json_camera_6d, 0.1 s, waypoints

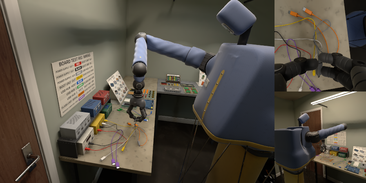R -6 198 1012, -6 92 38, 91 21 -36, 1, tips 0 -15 160, 15 5 162, -15 12 160. Base. Camera 739, 5 -92 -38
{"arm": {"position": [-0.006, 0.198, 1.012], "rotation": [0.414, -0.321, 0.852, 0.908, 0.206, -0.364], "gripper": 0.001, "thumb": [0.000, -0.015, 0.160], "index": [0.015, 0.005, 0.162], "middle": [-0.015, 0.012, 0.160]}, "base": [0.000, 0.000, 0.000]}

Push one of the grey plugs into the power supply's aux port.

{"arm": {"position": [-0.001, 0.145, 1.006], "rotation": [0.478, -0.316, 0.820, 0.877, 0.227, -0.424], "gripper": 0.001, "thumb": [0.000, -0.001, 0.151], "index": [0.015, -0.007, 0.154], "middle": [-0.015, 0.003, 0.154]}, "base": [0.000, 0.000, 0.000]}
